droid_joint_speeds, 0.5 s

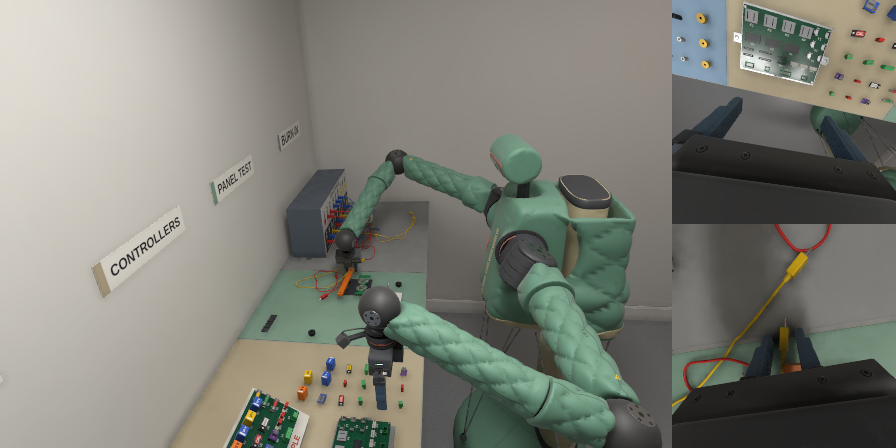R joints 107 37 -121 111 85 -89 159, 713 -214 18, 2 -43 -90, -100 -5 0, 31. L joints 117 103 -92 116 -85 113 -165, 456 700 255, 0 0 -100, 0 -100 0, 110. Torso joints 573. Base. Camera 341 1438 987, 23 -89 -40, -97 -20 -10

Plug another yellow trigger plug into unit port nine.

[0.00, 0.00, 0.00, 0.00, -0.01, 0.00, -0.01, 1.00, 0.00, 0.00, 0.00, 0.00, 0.00, 0.00, 0.00, 0.00, 0.000, 0.000, 0.000, 0.000]
